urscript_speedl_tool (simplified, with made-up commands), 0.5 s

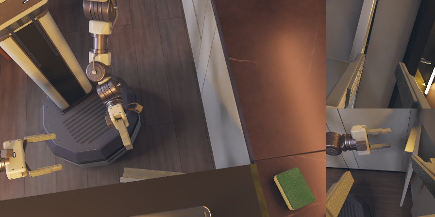R -374 943 225, 90 35 28, 35 -17 -92, 104. L -148 1006 254, 35 0 -94, 0 -100 0, 52. Camera 1759, -3 93 36, 100 3 0

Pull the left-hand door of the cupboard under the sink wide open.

right: speedl(in_tool([-0.073, -0.014, 0.029, 0.00, 0.00, 0.00]), a=5)
right: rq_move(0)
left: speedl(in_tool([0.000, -0.081, 0.000, 0.00, 0.00, 0.00]), a=5)
left: rq_move(128)
